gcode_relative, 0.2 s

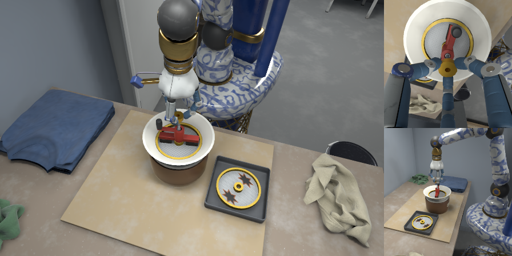R 446 135 1037, 0 -1 -100, -96 -28 0, 23, tips 0 -20 146, 17 10 146, -16 10 146. Base. Camera 789 416 1507, -53 -37 -76, -60 80 4

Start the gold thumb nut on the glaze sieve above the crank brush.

G91 G1 X-0.5 Y1.3 Z-8.0 A0.0 B0.0 C0.0 S7.5
M100 (thumb) 0.0 0.9 -0.6
M100 (middle) -0.9 -1.1 0.0
